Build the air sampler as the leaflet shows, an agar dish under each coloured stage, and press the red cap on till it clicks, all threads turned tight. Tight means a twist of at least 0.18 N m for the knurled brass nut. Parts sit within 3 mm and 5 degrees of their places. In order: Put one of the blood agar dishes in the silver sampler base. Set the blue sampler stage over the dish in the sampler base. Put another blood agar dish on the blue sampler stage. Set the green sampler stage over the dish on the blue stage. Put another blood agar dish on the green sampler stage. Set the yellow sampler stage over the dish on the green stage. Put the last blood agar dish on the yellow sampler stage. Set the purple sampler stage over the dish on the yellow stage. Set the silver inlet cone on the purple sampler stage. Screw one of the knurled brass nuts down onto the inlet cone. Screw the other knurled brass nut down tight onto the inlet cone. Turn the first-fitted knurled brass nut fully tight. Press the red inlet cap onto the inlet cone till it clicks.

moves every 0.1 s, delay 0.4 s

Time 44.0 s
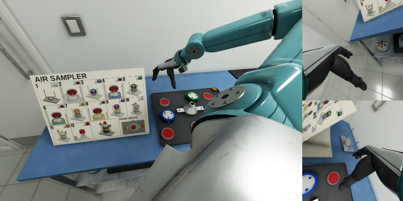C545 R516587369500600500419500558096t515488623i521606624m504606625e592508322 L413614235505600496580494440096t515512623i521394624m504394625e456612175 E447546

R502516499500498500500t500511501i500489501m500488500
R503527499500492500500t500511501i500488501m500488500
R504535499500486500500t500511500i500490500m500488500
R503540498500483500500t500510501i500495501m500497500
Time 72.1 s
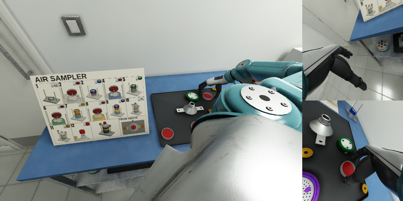C545 R586619381500600500414500551073t515503624i522590625m504591625e607540308 L413615235505600496580494440096t515512623i521394624m504394625e456612174 E447546

Rt500503500i500496500m500497500
Rm500495500
Ri500495500m500495500
Rt500504500i500495500m500495500
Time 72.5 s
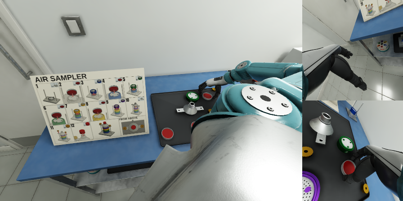C545 R586620382500600500414500551064t515509624i521586625m504588625e607541309 L413615235505600496580494440096t515512623i521394624m504394625e456612174 E447546

Rt500504500i500495500m500495500
Rt500504500i500495500m500495500
Rt500499500i499500500m500495500
Ri500501500m500495500
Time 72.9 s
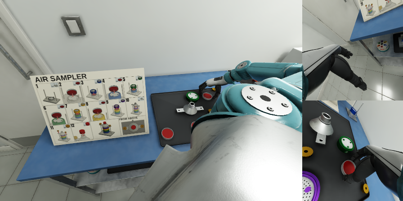C545 R586620382500600500414500551058t515511624i521582625m504584625e607541309 L413615235505600496580494440096t515512623i521394624m504394625e456612174 E447546

Rt500502500i500499500m500500499
Rt500508500i500495500m500500499
Rt500512499i500493500m500499500
Rt500511499i500493499m500497500
